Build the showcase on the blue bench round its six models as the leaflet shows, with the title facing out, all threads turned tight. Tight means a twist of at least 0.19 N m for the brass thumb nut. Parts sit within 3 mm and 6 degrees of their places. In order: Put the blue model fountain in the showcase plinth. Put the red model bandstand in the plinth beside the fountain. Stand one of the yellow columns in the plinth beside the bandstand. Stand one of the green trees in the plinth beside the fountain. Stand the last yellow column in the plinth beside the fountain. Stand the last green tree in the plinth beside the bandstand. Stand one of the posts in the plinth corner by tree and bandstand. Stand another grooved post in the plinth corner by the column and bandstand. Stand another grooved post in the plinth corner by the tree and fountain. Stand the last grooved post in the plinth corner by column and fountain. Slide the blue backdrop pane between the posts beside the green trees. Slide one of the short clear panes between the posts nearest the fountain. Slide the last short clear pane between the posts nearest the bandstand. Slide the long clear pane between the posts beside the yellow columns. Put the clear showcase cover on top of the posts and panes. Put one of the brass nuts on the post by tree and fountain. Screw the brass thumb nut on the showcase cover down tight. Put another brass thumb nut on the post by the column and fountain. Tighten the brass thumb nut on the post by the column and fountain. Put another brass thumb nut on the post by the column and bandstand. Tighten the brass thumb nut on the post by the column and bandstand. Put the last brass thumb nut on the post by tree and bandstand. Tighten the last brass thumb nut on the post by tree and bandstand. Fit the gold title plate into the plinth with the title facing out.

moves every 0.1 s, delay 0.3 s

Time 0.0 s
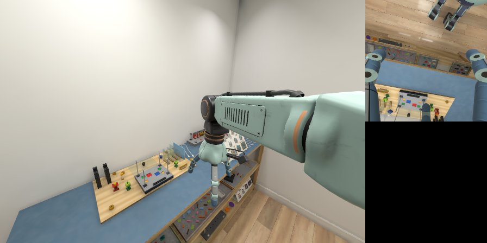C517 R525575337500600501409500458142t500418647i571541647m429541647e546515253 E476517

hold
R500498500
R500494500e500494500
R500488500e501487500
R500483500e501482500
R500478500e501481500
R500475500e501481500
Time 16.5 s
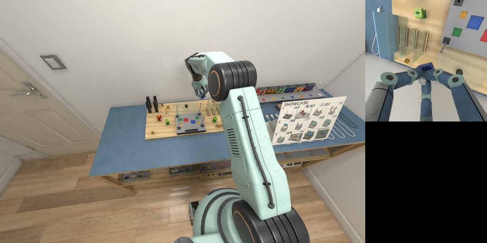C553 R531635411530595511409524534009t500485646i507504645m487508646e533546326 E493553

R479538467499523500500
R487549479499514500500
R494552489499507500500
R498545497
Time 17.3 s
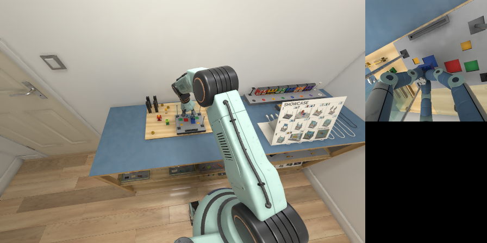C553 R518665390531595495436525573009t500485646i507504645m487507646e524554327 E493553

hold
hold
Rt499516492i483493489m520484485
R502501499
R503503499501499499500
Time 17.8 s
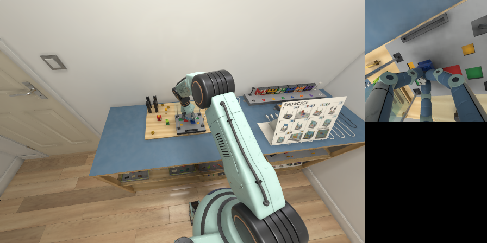C553 R518668390531595495435524572009t500485646i507504645m487507646e523556328 E493553

R503504499
R502505499501499499500
R502505499
R501504500
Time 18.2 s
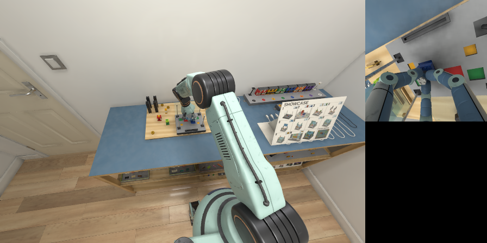C553 R518669389531595496435524572009t500485646i506504645m487507646e523556328 E493553

R500504501
R500504500
R500500500
Rt499515492i484492490
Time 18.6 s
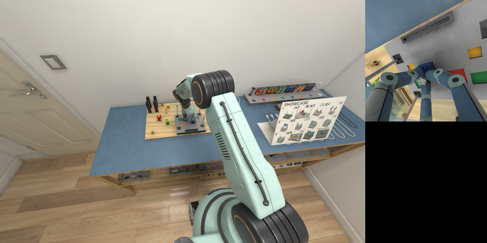C553 R519671389532595497435524572009t500485646i506504645m487507646e523557329 E493553

hold
hold
hold
hold
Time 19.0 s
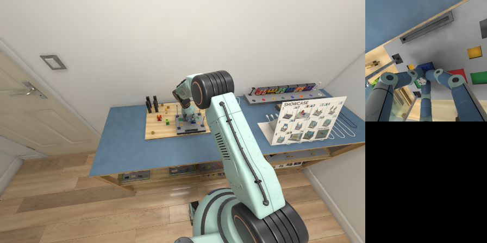C553 R519671389532595497435524572009t500485646i506504645m487507646e523557328 E493553

R500498499
R500496499
R499495500t499516492i485492490
R498496500t499516492
Rt499516492
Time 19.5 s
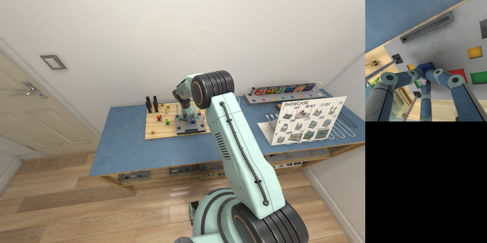C553 R519670389532595497435524572009t500485646i506504645m487507646e523556328 E493553

Rt499516492
Rt499516492
Rt499516492m521484484
Rt499516491
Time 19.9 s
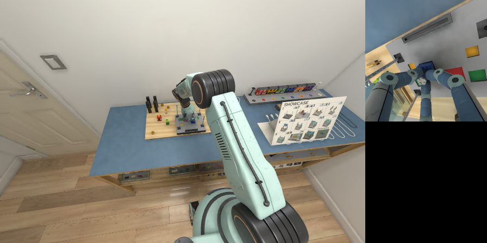C553 R518669389532595497435524572009t500485646i506504645m487507646e523556328 E493553

R500500500500499501500t499516491
R501501500499498502500t499516491i486493490
R502501500499497502500t499516492
R501502500499497502500t499515492
R500503500500498501500t499516492
R500504500t499516492
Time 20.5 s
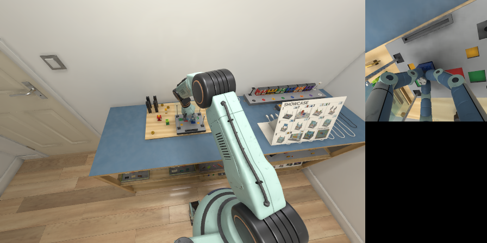C553 R519669389530595497432523570009t500485646i506504645m487507646e524555328 E493553

R500504500t498516492i486493491
R500504500t498516492
R500504500t498516491
R500500500t498516491
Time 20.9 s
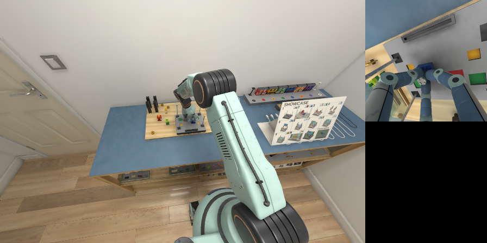C553 R519671389529596498431523569009t500485646i506504645m487507646e524556328 E493553

Rt498516491i487493492
Rt498516492
Rt498516492
Rt498516492
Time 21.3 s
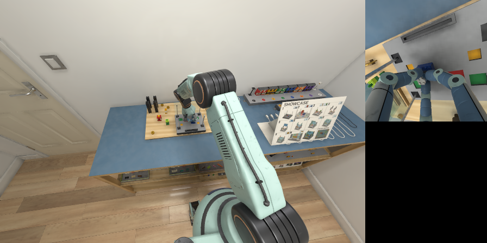C553 R519671389529596498431523569009t500485646i506504645m487507646e524556328 E493553

Rt498516492
Rt498516492
R500500501t498516491m522485484
R500501501t498516491i487494492
R500501499500498500500t498516491m522484483
R500501498t498516491
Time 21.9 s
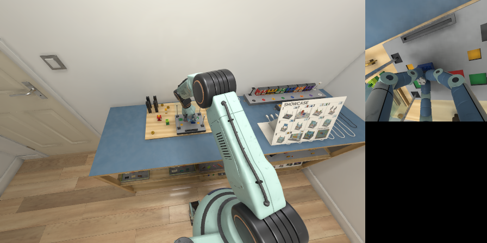C553 R519671389529596498431523569009t500485646i506504645m487507646e524556328 E493553

R499501499500502500500t498516492i488493492m521484484
R499501501500505500500t498516492
R501501500t498516492
Rt498516492m522484484
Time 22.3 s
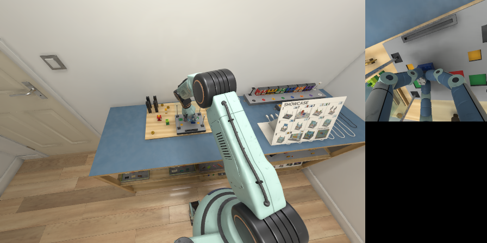C553 R519671389529596498430523568009t500485646i506504645m487507646e524556328 E493553

R500500499500497500500t498516492i488494493m521484484
R499501499500495500500t498516492
R500501500500498500500t498516491
R502501501499501500500t498516491
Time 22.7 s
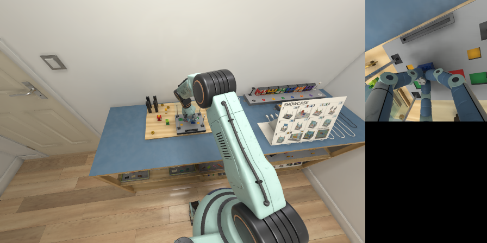C553 R519671389529596497432523570009t500485646i507503645m487507646e524556328 E493553

R501500501499502500500t498516491
R500500500500501500500t498516492
Rt498516492
Rt498516492
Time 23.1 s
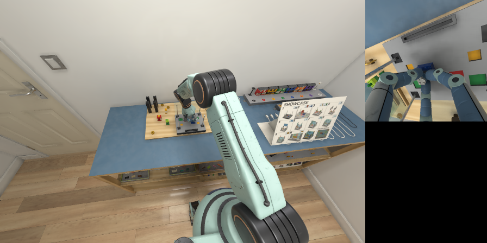C553 R519671389529596497430523568009t500485646i507504645m487507646e524556328 E493553

Rt498516492
Rt498517492
R499501500t498517491m522484483
R499502500t498517491
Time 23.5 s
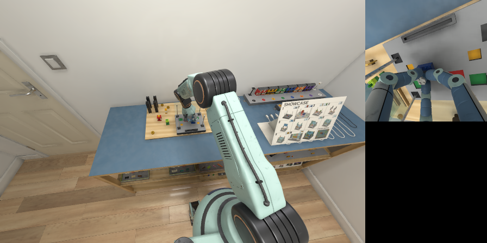C553 R519671389529596497431523569009t500485646i507504645m487507646e524556328 E493553

R500503500t498516491m521484484
R500505500t498516491
R500500500t498516491
Rt498517491i489495494
Rt498517491
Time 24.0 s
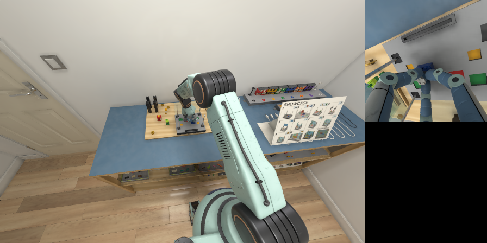C553 R519671389529596497431523569009t500485646i506503645m487507646e524556329 E493553

Rt498517491
Rt498517491
Rt498517491
Rt498517491
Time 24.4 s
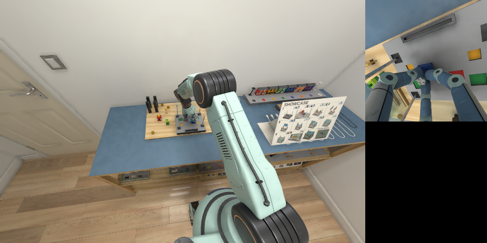C553 R519671389529596497431523569009t500485646i506503645m487507646e524556328 E493553

R500502500t498517491
R500503500t498517491
R499504500t498517491
R499505500t498517492
R500500500t498516491i490496494
Rt498517491
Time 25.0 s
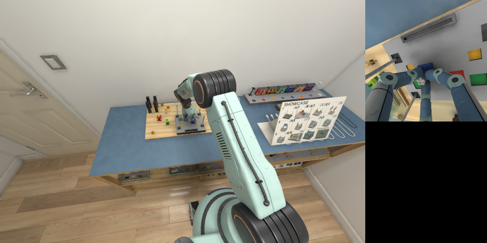C553 R519671389529596497431523569009t500484646i506503645m487507646e524556329 E493553

Rt498517491
Rt498517491
Rt498517491
Rt498517491
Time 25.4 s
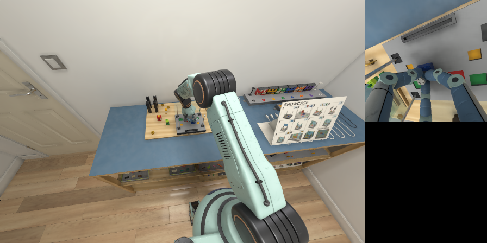C553 R519671389529596497431523569009t500484646i506503645m487506646e524556328 E493553

R499500500t498517491
R499498500t498517491
R500496500t498517491
R501495500t498517491i490495494
R502496500t498517491
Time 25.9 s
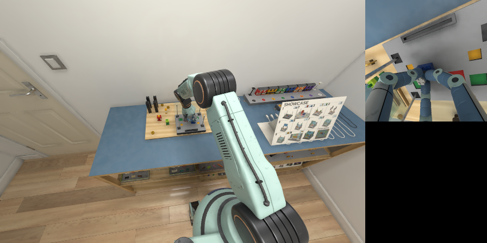C553 R519671389529596497431523569009t500484646i506503645m487507646e524556328 E493553

Rt498517491m521484483
Rt498517491
Rt498517491m521483483
Rt498517491i489496494
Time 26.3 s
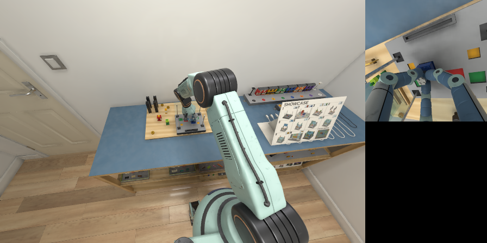C553 R519669389529596497431523569009t500485646i507503645m487507646e525555328 E493553

Rt498517491
R500500501500502500500t498517491
R499500501501505500500t498517491
R499501500501505500500t498517491i488497494
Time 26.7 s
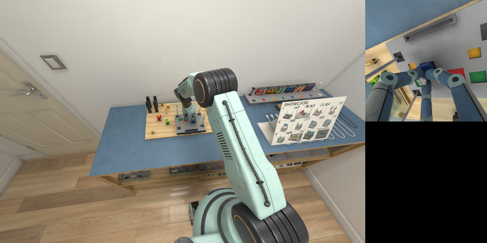C553 R519669389529596497431523569009t500485646i507503645m488508646e525555328 E493553

R499501500501505501500t498517491m520482484
R499500501501505501500t498517491
R500500501501505500500t498517491
R500503500500503500500t498517491
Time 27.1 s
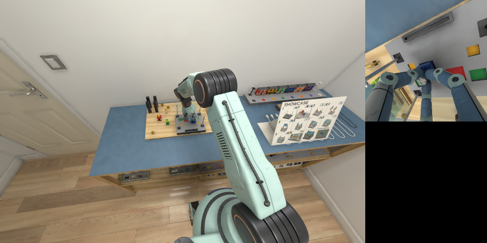C553 R519669389529596497435522573009t500485646i507503645m488508646e525555328 E493553

R500504500t498517491
R500504500t498517491
R500504500t498517491
R500504500t498517491
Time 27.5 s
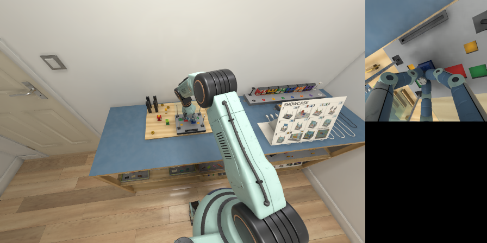C553 R519670389528596496439521577009t500485646i507503645m488508646e525556329 E493553

R500504500t498517491i488497494m519482484
Rt498517491
R500500500t498516491
Rt498517491
